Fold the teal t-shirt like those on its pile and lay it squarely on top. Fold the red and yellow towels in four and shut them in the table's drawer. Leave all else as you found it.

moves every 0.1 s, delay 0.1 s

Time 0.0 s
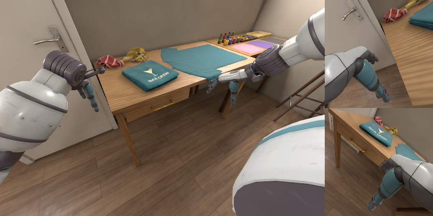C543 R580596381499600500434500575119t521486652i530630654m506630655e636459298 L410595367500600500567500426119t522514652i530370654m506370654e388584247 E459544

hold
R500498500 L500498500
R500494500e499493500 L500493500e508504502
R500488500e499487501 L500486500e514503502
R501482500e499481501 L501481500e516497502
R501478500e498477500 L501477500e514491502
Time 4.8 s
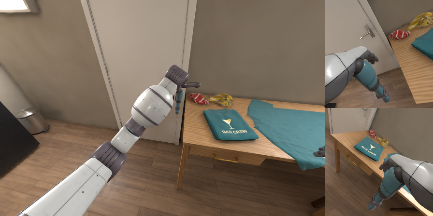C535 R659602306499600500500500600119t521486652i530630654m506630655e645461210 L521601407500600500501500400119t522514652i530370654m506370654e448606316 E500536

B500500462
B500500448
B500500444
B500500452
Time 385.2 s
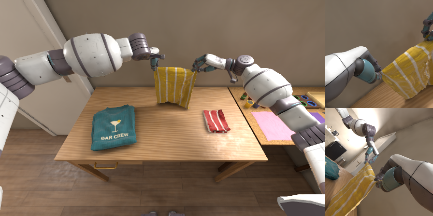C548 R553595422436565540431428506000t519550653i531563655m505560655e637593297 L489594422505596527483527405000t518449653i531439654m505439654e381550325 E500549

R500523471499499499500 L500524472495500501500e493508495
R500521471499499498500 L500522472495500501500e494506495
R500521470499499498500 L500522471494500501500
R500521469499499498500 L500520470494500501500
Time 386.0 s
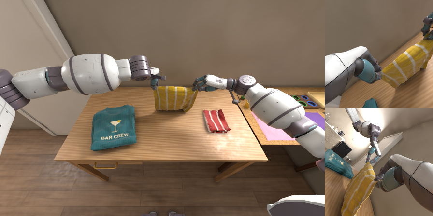C548 R553615396438569538427431506000t519550653i531563655m505560655e648597276 L489613396503599513483514402000t518449653i531439654m505439654e375557320 E500549

R501518470499499498500 L499519471495500501500e496504496
R500518471499498499500 L500517472495500501500e496505496
R500516472498498499500 L500516472494500501500e497506497
R500516472497498500500 L500516473494500501500e498505497
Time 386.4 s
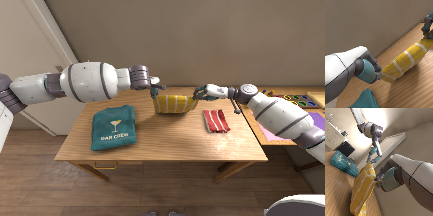C548 R553622384439571536426433506000t519550653i531563655m505560655e653596267 L489620384502600507483508402000t518449653i531439654m505439654e373559318 E500549

R501516473497498499500 L500516474495500502500
R501514475498498499500 L500514476496500502500
R501514475498498499500 L500514476495501501500
R500513476498498500500 L499514477495500501500
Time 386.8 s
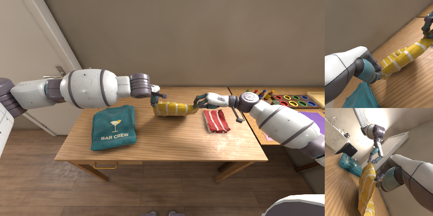C548 R553628373439573532425434507000t519550653i531563655m505560655e656595260 L489627373500600501483501401000t518449653i531439654m505439654e373562317 E500549

R500511477498498500500e506495487 L499511478496500501500
R500511478498498500500e506494489 L500512479496500501500
R501510480498498499500 L500511480496500501500
R500511481 L500510481496500501500e499502499
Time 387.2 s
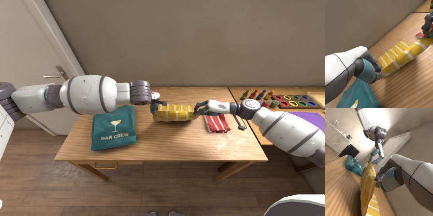C548 R553633363439574529424435507000t519550653i531563655m505560655e659594254 L489631364499600495483495402000t518449653i531439654m505439654e372565315 E500549

R500508482 L499508483497500501500e499500499
R500507483499499500500 L500507484497500500500
R501507486498499499500 L500507486497500500500
R501504492 L500504492
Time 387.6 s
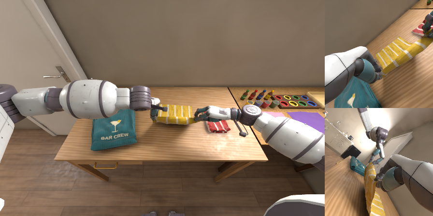C548 R553637356439574527424435507000t519550653i531563655m505560655e660592249 L489635357499600491483491402000t518449653i531439654m505439654e372566315 E500549

hold
R500501500500499500500 L499501500
hold
hold
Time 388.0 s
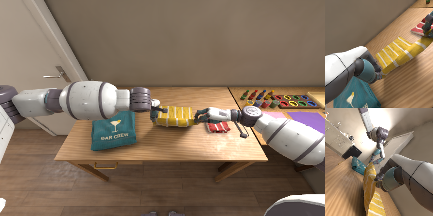C548 R553638355439575526424436507000t519550653i531563655m505560655e661591248 L489636355499599490483490402000t518449653i531439654m505438654e371567314 E500549

hold
hold
L500500500
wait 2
R502500505500501500500 L501500506499501501500
R503500512499501500500 L502501513498501501500
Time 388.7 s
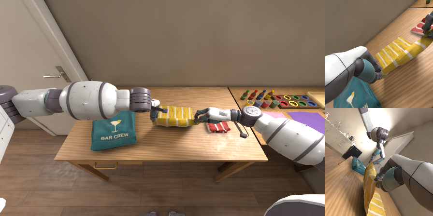C548 R553638355439575526424436506000t519550653i531563655m505560655e661592248 L489636355499599490483490402000t518449653i531439654m505438654e371567314 E500549

R503501518499501500500 L503502520498501501500
R504502522498502500500 L503503523497502500500
R504503524498502499500e494504516 L503503527497502500500e509494509
R504503525498502499500e494504518 L503503529497502501500
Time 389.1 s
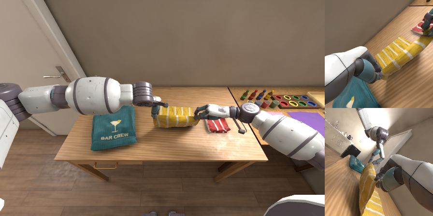C548 R554638361439575526424436509000t519550653i531563655m505560655e659594252 L490637362497599487482486403000t518449653i531439654m505438654e374566317 E500549

R503504527499502499500e492506519 L504505530496502501500
R503506528498502499500 L504507531496502501500
R504507531 L503507534496502501500
R504509532499500500500 L503508536495501501500
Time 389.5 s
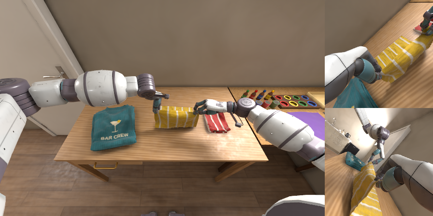C548 R555640372441576525424437513000t519550653i531563655m505560655e655597259 L491639373496598481479481404000t518449653i531439654m505438655e379565321 E500549

R502513532498499500500 L503512537494501501500
R502513533e481510529 L503514537494500501500e523501514
R502515533499499499500e480509529 L502516537494500501500e525501514
R502516532499499500500e479509528 L502517536494500501500e526503514
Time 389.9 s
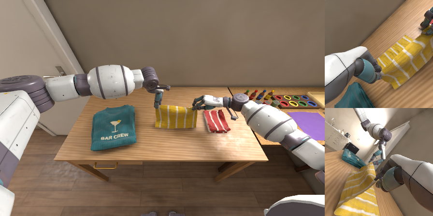C548 R557645387440577523424437513000t519550653i531563655m505560655e647603270 L493644389494596472479471407000t518449653i531439654m505438654e387565326 E500549

R502519529498499500500 L503520534494500502500
R502518528 L502521532495500502500
R501518525499500499500 L502520529495500501500
R501520522499499499500 L502521526495500501500
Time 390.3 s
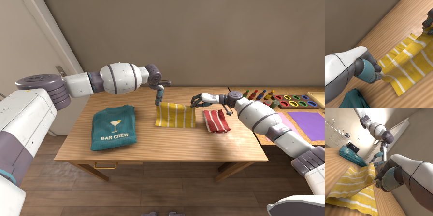C548 R558652399439577521424436513000t519550653i531563655m505560655e638607281 L493652402492593463479462410000t518449653i531439654m505438655e399568332 E500549

R501521519 L502523522495500502500
R501521518499500500500 L502523520496500502500
R502520516499500500500 L501522518496500501500
R501519514e482501519 L501521516496500501500e525507505
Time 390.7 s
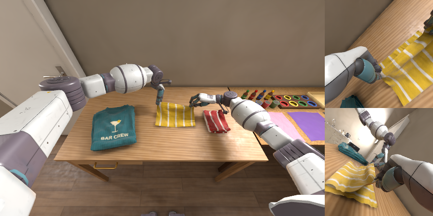C548 R558660406439577519424437513000t519550653i531563655m505560655e629610290 L494660410490589456480455413000t518449653i531439654m505438655e411572336 E500549

R501517512500499499500 L501519513497501501500
R501516510 L501516511498501501500
R500511506499500499500 L500512506
hold
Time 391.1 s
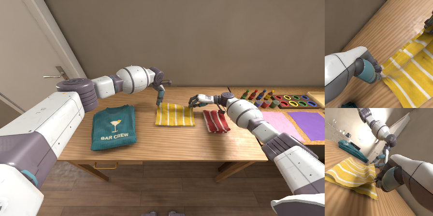C548 R558668412439577518424437513000t519550653i531563655m505560655e621611297 L494669416489587451480450416000t518449653i531439654m505438655e421576338 E500549

hold
hold
hold
hold
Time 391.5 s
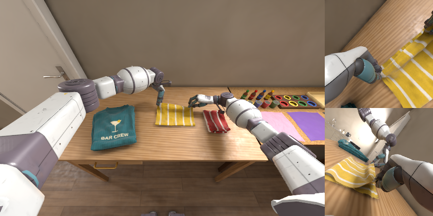C548 R558668412440578518423437514000t519550653i531563655m505560655e620611298 L494669416489587452480450415000t518449653i531439654m505438655e422576338 E500549

R501500501
R501500501
hold
hold
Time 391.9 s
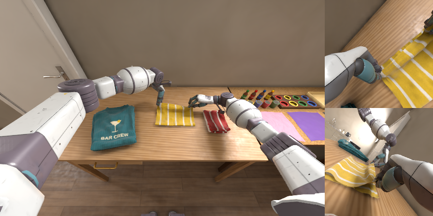C548 R558669412440578518423437514000t519550653i531563655m505560655e620611298 L494669416489587452480450415000t518449653i531439654m505438655e421576338 E500549

R501503503 L500504502499500500500
R501507505 L500508504
R500511508499499500500 L501511506498500501500
R501511509 L500512507498500501500
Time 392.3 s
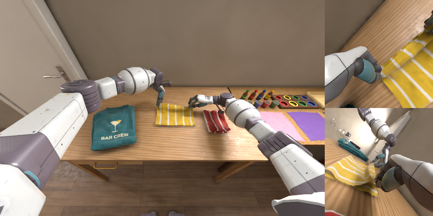C548 R559671413439578517423437514000t519550653i531563655m505560655e618612300 L494671417489586451481449416000t518449653i531439654m505438655e423577338 E500549

R501510509 L501511506498500501500
R501510505 L500510504
R500505503 L501505502
L499500502500500500500
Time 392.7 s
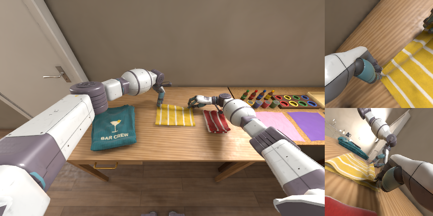C548 R559675416439578516424437514000t519550653i531563655m505560655e612612304 L495675419488585448481447417000t518449653i531439654m505439654e430580338 E500549

hold
hold
hold
L500500500
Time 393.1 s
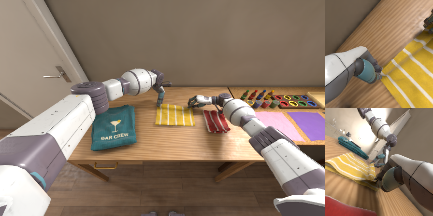C548 R559675417439578517423437514000t519550653i531563655m505560655e611611305 L495675419488585448481447417000t518449653i531439654m505439654e430580338 E500549

Rt506528488i497479490m502492494 Lt507471488i498519491m502510495
Rt505516493i498492496m501500497 Lt505484493i499508496m501501497
R501499500499499499500t503498499i498507499m501513500 L500500501t504504499i499490500m500487500
R502499500499499498500t503486501i499515500m501513500 Lt503515500i500482501m500480501
R502498501t503483502i499518501m501516500 L500499502t504518501i499480500m500484500
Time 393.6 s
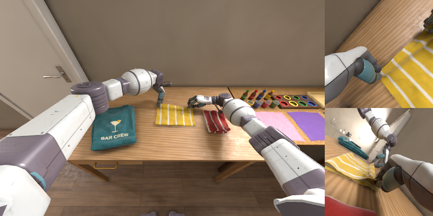C548 R559675416440578516423438514000t519552651i530565655m505565654e611611305 L494675419488585448481447417000t518449652i530437654m506435654e430580338 E500549

R502500500500500498500i500512500 Lm500491500
R501499500500500498500t500495500i500503499m500505500 L501500501t500505501i500495500
R501499500499500498500
L500500502i500501500
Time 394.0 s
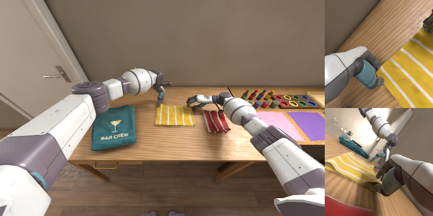C548 R560674417442580516421440514023t522537653i530581655m506580654e613610305 L494675420488585448481447417028t522466653i530418654m506419654e431580338 E500549

R500500501500500499500t500500501i500499500 Lt500499500
Rt500501500
hold
hold
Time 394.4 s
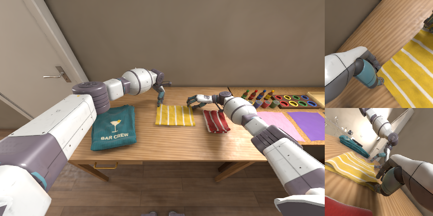C548 R560674417443581515420441514022t522537653i530579654m506579654e613610305 L494675420488585448481447417026t521466653i530419655m506418654e432580338 E500549

hold
hold
R500499499
hold
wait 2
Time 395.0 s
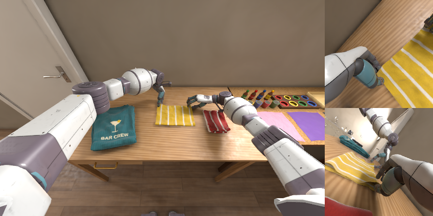C548 R560674417443581515420441514022t522537653i530579654m506579654e613610305 L494675420488585448481447417026t521465653i530419654m506418654e432580338 E500549

R506499501500500499500 L501499506
R514497502 L501497513
R519493503499500498500 L502494517
R520490502499500497500 L502492518
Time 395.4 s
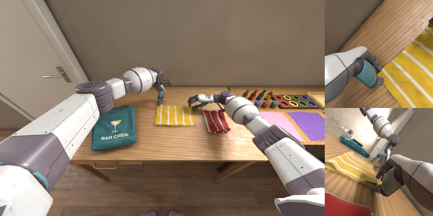C548 R563673417444581515420442514022t522537653i530579654m506579654e614609305 L495674423488585448481447417026t521465653i530419654m506418654e435580339 E500549

R518482502499500494500e519484498 L502488517502500500500
R515477500499500491500e525481495 L501482515505500499500
R508472500498499490500e524479497 L499477510507500499500
R502472500497499490500e519479500 L498475504507500499500e472485502
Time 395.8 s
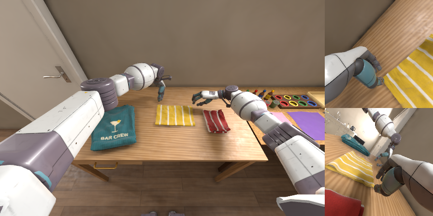C548 R570666418452587514415450515022t522537653i530579654m506579654e620603304 L495668431489587451481450415026t521465653i530419654m506418654e440577340 E500549

R497475501496498490500 L499475500508500498500e467485501
R496475502496498490500 L499474499508500497500e465485499
R493479501496497490500 L500477496508500497500
R491484500497497491500 L499480493507500498500
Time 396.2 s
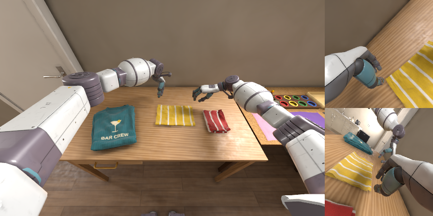C548 R570656418465593508408464515022t522537653i530579654m506579654e627595306 L495658432491592462480461410026t521465653i530419654m506418654e428571341 E500549

R489485501497498493500 L500481493506500498500
R490487501498499494500 L499483495505500499500
R493493501 L500491496
hold
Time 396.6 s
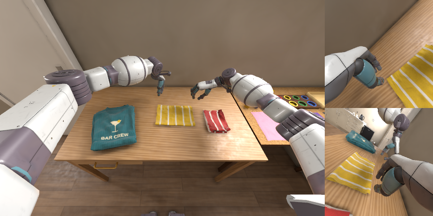C548 R567650418474597504404474514022t522537653i530579654m506579654e628589309 L495651429493595470479469407026t521465653i530419654m506418654e417568339 E500549

hold
hold
hold
hold
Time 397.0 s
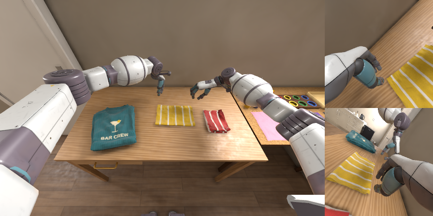C548 R566650418474597504404474514022t522537653i530579654m506579654e627589309 L495651429493595470479469407026t521465653i530419654m506418654e416567339 E500549

R499500499
R499500499
hold
hold
R499500501499499500500t500495500i500505500m500504500 L499500495501503499500t500503500i500497500m500497500
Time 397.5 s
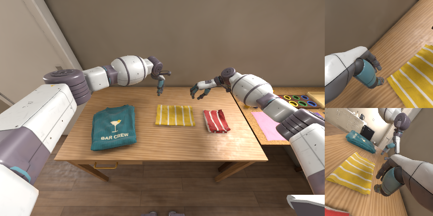C548 R566650417474597504404474514022t522537653i530579654m506579654e628589309 L495651429493595470479469407026t521465653i530419654m506418654e416567339 E500549

R499500501499499499500t500494500i500506500m500505500 L498500490501505499500
R498499501m500505500 L496500488501507499500t500503500
R498500501500500499500 L496500487502507499500
R497500501500500499500 L497500486502508498500
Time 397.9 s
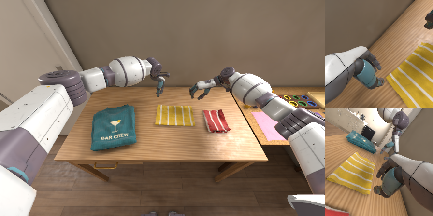C548 R566650418475597503404475513031t521533653i530584654m506583654e627589310 L495651426492595471474470408031t521468653i530416654m506416654e412568337 E500549

R497501501500500498500 L497501485501509498500
R496500501500499498500 L497500485501509498500
R494500501 L496500483502509499500e482498493
R492500501500499499500 L496501482502510499500e481498493
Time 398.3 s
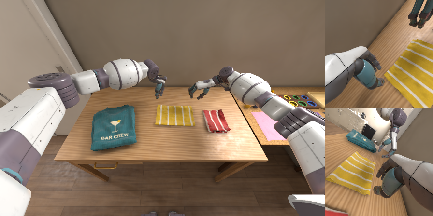C548 R564650418477597503404477513033t521531653i530585654m506585654e626588311 L493651420491596475461474412032t521469653i530416655m506416654e404568335 E500549

R492500501500500498500 L496501482502511498500e481499492
R490500501500500498500 L497501481502512498500
R489499501500499498500 L497500481502512498500
R487500500500499498500 L498501480502512498500
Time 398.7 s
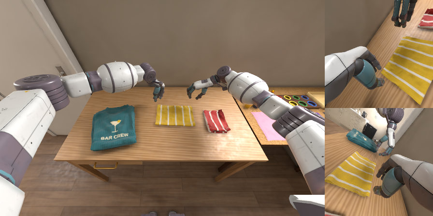C548 R561650418479598503403479512033t521531653i530585654m506585654e625588312 L492651413489598481448478418033t521469653i530416655m506416654e397568331 E500549

R487501500500499498500 L498503480502513498500
R486501500500499498500 L499501480502513498500
R486499501500499498500 L500500481502513498500
R485500500499500498500e495496506 L501501481502514498500
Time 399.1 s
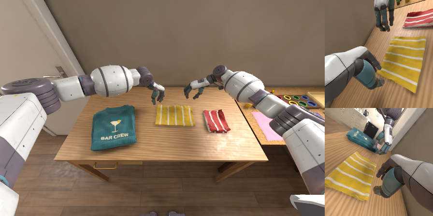C548 R556650419482598502402482511033t521531653i530585654m506585654e623588314 L491651405488598487433482428033t521469653i530416655m506416654e390569327 E500549

R483501500499500498500 L502503481502514497500
R480502500500499497500 L502503481502514497500
R476502499500499497500 L502505480501515497500e490502493
R471503498500499497500 L503506479501515496500e492503494
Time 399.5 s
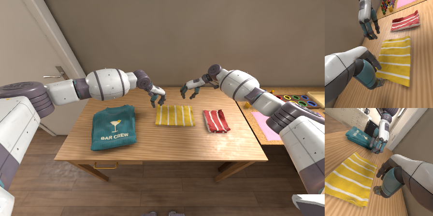C548 R549651419485599501402485510033t521531653i530585654m506585654e620587316 L492652397489599493420487442033t521469653i530416655m506416654e385570324 E500549

R468504498500499497500 L503508479501515496500
R464505497500499497500 L503511479500515497500
R462506497500499497500 L504511480500515497500
R460507497500499497500e481500512 L504512482500515497500
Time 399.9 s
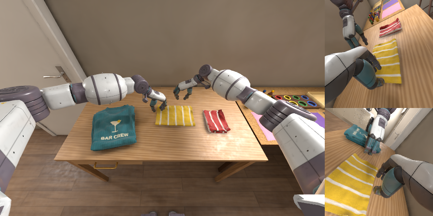C548 R538652418489599501401489509033t521531653i530585654m506585654e615588320 L493655390492600496409491458033t521469653i530416655m506416654e382572321 E500549

R460508497500499497500e480499512 L503513483501515497500
R461508497500499497500e479500512 L502513486501515496500
R464509496500499497500 L501512488501514496500
R467510497500499497500 L501512492500513497500
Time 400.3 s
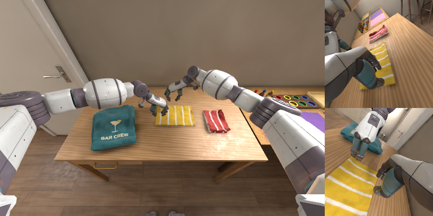C548 R520656417494600500400494507033t521531653i530585654m506585654e606588324 L495661382497600499402496482033t521469653i530416655m506416654e381577319 E500549

R470508498500499497500 L501510496500512498500
R474509498500499497500 L501510499500508499500
R478510498500499498500 L501510499
R482510499 L501509499
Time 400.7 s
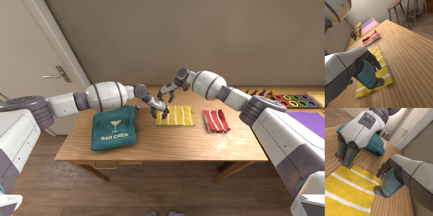C548 R508660415499600500400499506033t521531653i530585654m506585654e598589328 L495665380500600500400500498033t521469653i530416655m506416654e383581318 E500549

R485509499 L501507500
R488510499 L501507500
R490511500 L500508500e502501501
R491512500 L500508500
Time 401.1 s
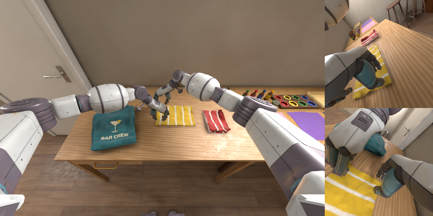C548 R502663415499600500400499505033t521531653i530585654m506585654e592591329 L496668380500600500400500498033t521469653i530416655m506416654e384583318 E500549

R492512500500500499500e491501503 L500507500
R493511500 L500506500
R494509500 L500506500
R495509500 L501505500
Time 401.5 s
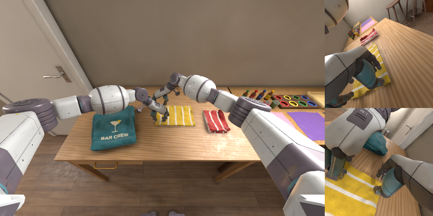C548 R498669415500600500400500505033t521531653i530585654m506585654e588592330 L496671380500600500400500498033t521469653i530416655m506416654e384584318 E500549

R496509500 L501505499
R498505501 L500503500
hold
L500500500
